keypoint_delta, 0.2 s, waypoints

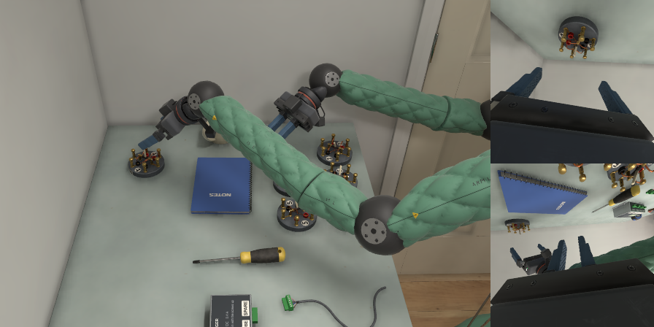R 64 820 1043, -69 47 -55, 63 1 -78, 24. L -237 835 1089, -69 67 27, -37 0 -93, 109. Camera 1769, 0 66 76, 100 0 0

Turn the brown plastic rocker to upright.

done
